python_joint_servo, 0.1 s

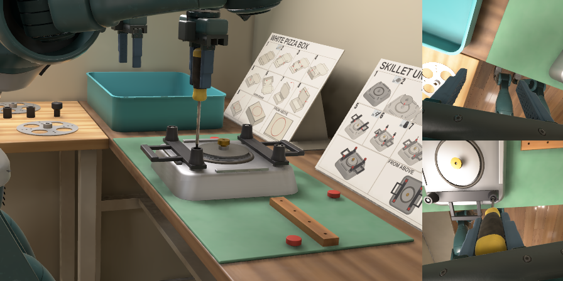R joints 104 44 -92 121 -78 92 -104, 365 -143 1036, 0 -1 -100, 2 -100 1, 29. L joints 90 67 -81 116 -87 97 -132, 400 296 1011, 1 -1 -100, 0 -100 1, 80. Torso joints 400. Base. Camera -233 -1226 1241, 49 84 -25, 87 -49 6
right.servo_j([1.808, 0.769, -1.597, 2.116, -1.354, 1.606, -1.817])
right.gripper.move(0.029)
left.servo_j([1.567, 1.178, -1.421, 2.024, -1.512, 1.688, -2.296])
left.gripper.move(0.080)
torso.move(0.400)
base.move(0.000, 0.000, 0.000)

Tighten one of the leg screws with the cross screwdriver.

right.servo_j([1.806, 0.777, -1.604, 2.119, -1.356, 1.592, -1.615])
right.gripper.move(0.000)
left.servo_j([1.567, 1.177, -1.421, 2.023, -1.511, 1.689, -2.296])
